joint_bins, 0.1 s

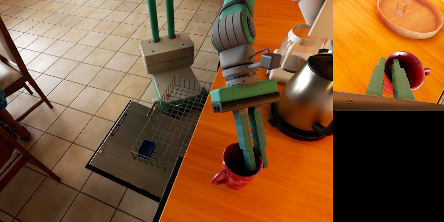R joints -13 89 95 45 118 44 133, 1049 -128 455, 76 -6 -64, -1 -100 8, 15. Camera 1195 -330 878, -62 11 -78, 25 96 -7

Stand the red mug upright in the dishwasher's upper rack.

122 129 129 146 139 136 110 0
